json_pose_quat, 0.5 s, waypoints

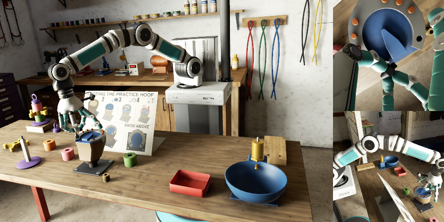R 654 -313 181, 0 14 -99, 100 3 0, 12, tips 0 -17 132, 90 -29 145, 8 12 132, -7 9 133, -89 -29 145. Base. Camera 1463 436 596, -87 -37 -33, -36 93 -9
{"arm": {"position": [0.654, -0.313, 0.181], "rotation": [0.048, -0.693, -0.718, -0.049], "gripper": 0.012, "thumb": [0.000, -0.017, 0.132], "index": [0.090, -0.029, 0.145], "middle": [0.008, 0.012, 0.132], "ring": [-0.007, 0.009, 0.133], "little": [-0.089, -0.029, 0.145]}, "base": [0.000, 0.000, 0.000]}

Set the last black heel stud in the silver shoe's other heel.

{"arm": {"position": [0.652, -0.266, 0.199], "rotation": [-0.079, -0.669, -0.738, 0.046], "gripper": 0.000, "thumb": [0.000, -0.013, 0.130], "index": [0.093, -0.030, 0.143], "middle": [0.008, 0.009, 0.130], "ring": [-0.006, 0.006, 0.131], "little": [-0.092, -0.030, 0.144]}}
